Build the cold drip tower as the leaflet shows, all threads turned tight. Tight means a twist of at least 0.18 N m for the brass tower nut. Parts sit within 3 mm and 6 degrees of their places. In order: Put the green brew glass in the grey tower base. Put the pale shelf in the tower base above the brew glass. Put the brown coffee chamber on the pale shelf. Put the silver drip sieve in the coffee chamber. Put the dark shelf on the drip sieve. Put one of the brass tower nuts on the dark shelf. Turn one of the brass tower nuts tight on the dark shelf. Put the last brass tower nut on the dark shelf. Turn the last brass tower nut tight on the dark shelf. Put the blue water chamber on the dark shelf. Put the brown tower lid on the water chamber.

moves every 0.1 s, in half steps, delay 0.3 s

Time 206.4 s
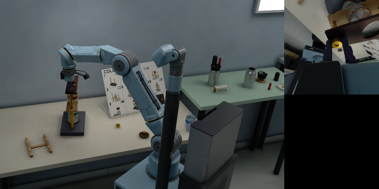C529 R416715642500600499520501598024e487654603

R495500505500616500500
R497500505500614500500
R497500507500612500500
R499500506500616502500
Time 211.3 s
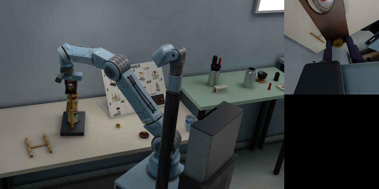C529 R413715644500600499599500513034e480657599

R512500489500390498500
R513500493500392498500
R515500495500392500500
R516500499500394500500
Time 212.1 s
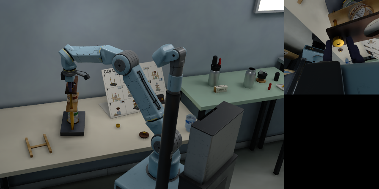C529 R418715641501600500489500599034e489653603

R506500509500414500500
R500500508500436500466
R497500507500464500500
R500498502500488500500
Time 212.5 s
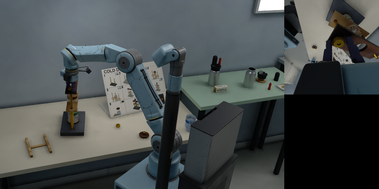C529 R421715642501600500418500558034e493652608

R500500500
hold
hold
hold
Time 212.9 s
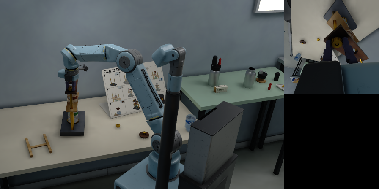C529 R420715644501600501410500543025e493653609

hold
R501500496500524500500
R501500494500552500500
R496500493500578500500
R494500491500598500500
R492500493500606500500
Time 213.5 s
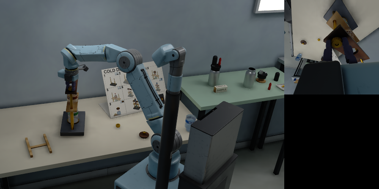C529 R420715643501600501416500554025e492653608

R492500493500610502500
R491500498502608502500
R492500500502610500500
R490500502500610500500
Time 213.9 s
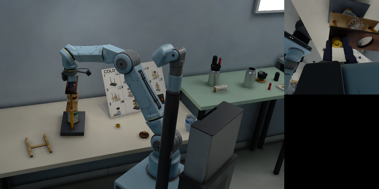C529 R418715642501600499471501596025e489653605

R493500504500612500500
R493500506500614500500
R493500508500616500500
R496500509500614500500
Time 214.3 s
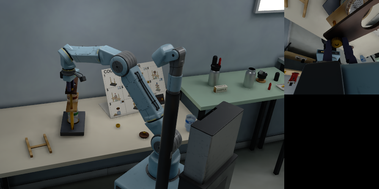C529 R416715642500600499549501587024e485655601

R498500511500616500500
R503500512502614500500
R504500511502614500500
R506498511500614500500
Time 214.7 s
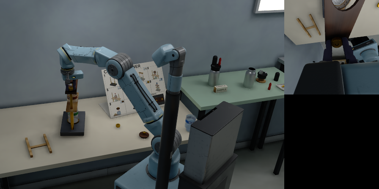C529 R414715644500600499598501520024e481657599

R508498509500612502500
R512498508502614502500
R511498506502612502500
R513498503500614502500
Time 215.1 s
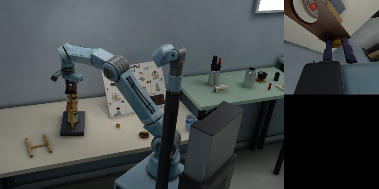C529 R415715647499600499580500440024e477658595

R515498501500614502500
R514498499502614500500
R513498495502614500500
R513498493502614502500
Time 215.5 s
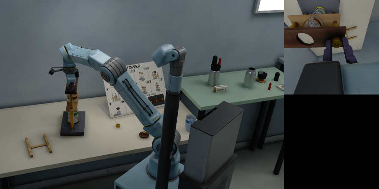C529 R416715648499600500519500402024e475659592

R512498491502612502500e477512460
R508498490502596500500
R507498492502574500500
R505498495502544500500e484512481
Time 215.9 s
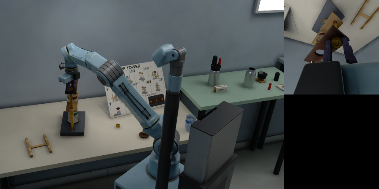C529 R419716647499600500431500428024e471661584

hold
hold
R502500500500500500500
hold
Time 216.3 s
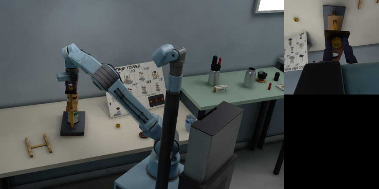C529 R420716646500600501407500464024e468663580

hold
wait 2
R502500500500500500510
R502500500500500500509
hold
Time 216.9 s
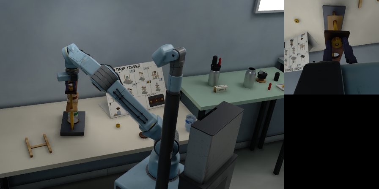C529 R420716646500600501406500465024e467663580

R498498500500502500500
R500498502500490500500
R503498505500468498500
R502498508500440498500
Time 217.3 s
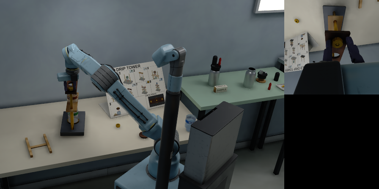C529 R420716646500600501406500465034e467663580

R494500511500410500500
R490500510500396500500
R488500509500390498500
R487500505500388498500
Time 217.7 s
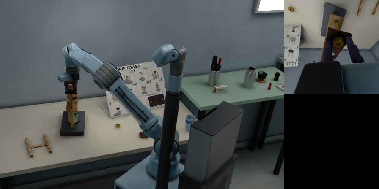C529 R420715648500600501430500429034e470661584

R484500501498390500500
R485500499498390500500
R485500497500390498500
R486500493500390498500
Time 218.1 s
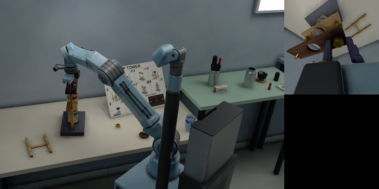C529 R417715649500600501496501400034e473660589

R489500488500390498500
R493500487500390498500
R493502485498390498500
R495502485498388500500
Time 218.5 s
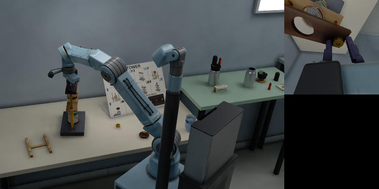C529 R414715648499600500572501430034e476659594

R501500485500390500500
R505498487500390500500
R505500487500390498500
R510500488500392498500
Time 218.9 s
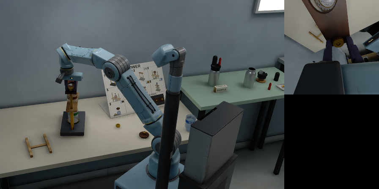C529 R413715645499600499600501507034e479658598

R512500489500388498500
R513500493498392500500
R513500493498394500500
R516500497500394500500
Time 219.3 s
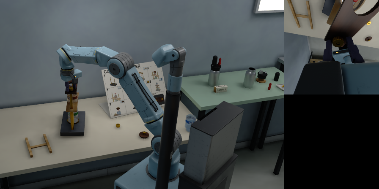C529 R415715642500600499561500579034e483655600

R515500501500396500500
R513500505500396498500
R514500507500394498500
R510500508500402500500
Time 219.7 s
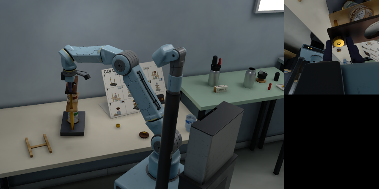C529 R418715641500600500484500599034e489653603

R504500511500420500500
R500500508498446500466
R499500504498474500500
R500500502500492500500
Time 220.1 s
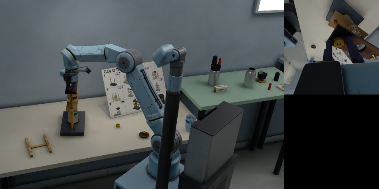C529 R421715643501600501417500556034e493653608

hold
hold
hold
hold
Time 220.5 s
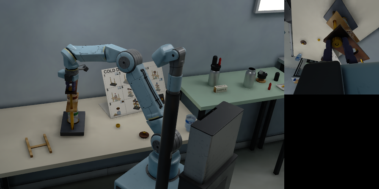C529 R420715644501600501411500545025e493653609

hold
R501500496500526500500
R498500492500552500500
R496500491500578500500
R494500491500598500500
R492500491500608500500
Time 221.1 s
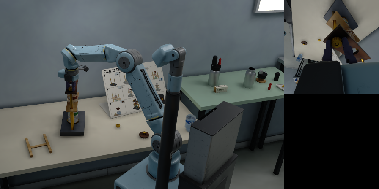C529 R420715643500600500414500551024e493653608

R490500494500610500500
R491500496502608500500
R490500500502608500500
R490500502500610500500
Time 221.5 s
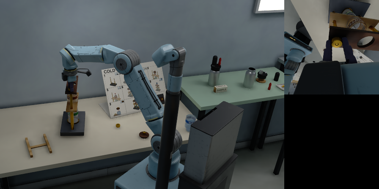C529 R418715642501600499474501597024e489653604

R491500504500610500500
R493500506502590500500
R497500503502560500500
R498500502500542500500
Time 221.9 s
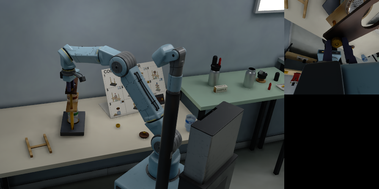C529 R416715642500600499544501590024e485655602

R498500502500536500500
R498500502500536500500
R498500502500536500500
R499500506502556500500
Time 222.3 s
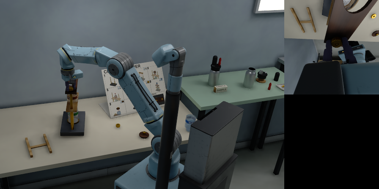C529 R415715643500600499582500557024e483656600

R500500508502586502500
R501500512500604502500
R503500512500610500500
R504500509500592500500
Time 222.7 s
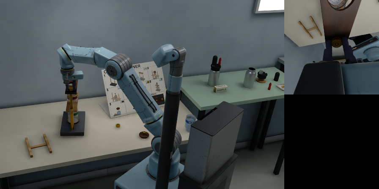C529 R414715644500600499597500526024e481657599

R505500505500560500500
R505498503502542500500
R505498503502538500500
R505498503500536502500
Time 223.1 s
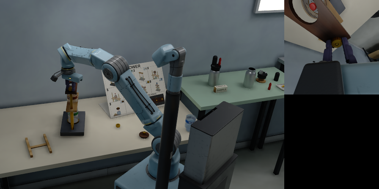C529 R414716646499600499588500452024e478658596

R505498503500536502500
R507498505502556500500
R509498504502586500500
R513498503502604500500
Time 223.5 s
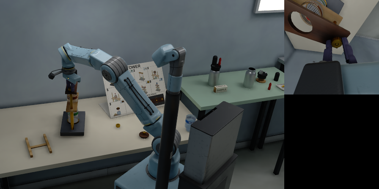C529 R415716647499600499569500428024e477658595

R513498501502608502500
R514498499502610502500
R498500498500476500500
hold
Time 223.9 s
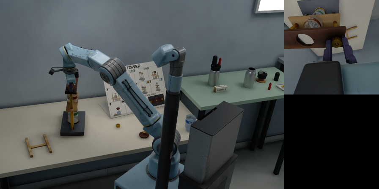C529 R416716648499600500517500401024e475659591

hold
hold
hold
R500500500500522498500
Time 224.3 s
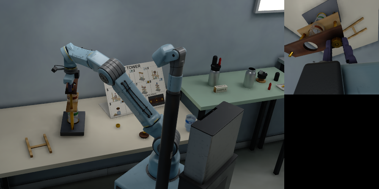C529 R417716648499600500503500400024e474659590

R502498500500548498500
R506498499500576500500
R507498496500596500500
R507498494500606502500
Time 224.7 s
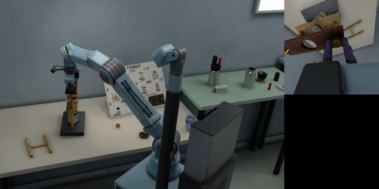C529 R417716648500600500496500400024e474660590

R509498492500604502500
R506498490502584500500
R503498493502562500500
R501498496500534500500
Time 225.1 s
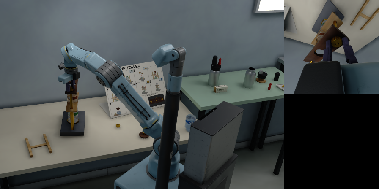C529 R419716648500600499439499421025e471661586

hold
hold
R498500498500500500517
hold
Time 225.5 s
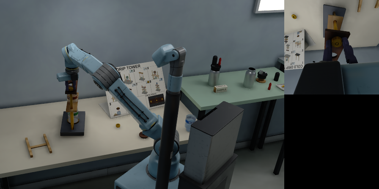C529 R420715647500600499410500457025e469662582

hold
hold
R500498498
R504498501
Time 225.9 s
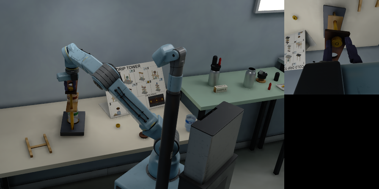C529 R420715647500600499410500457041e469662582

R507496503
R507498505
hold
hold
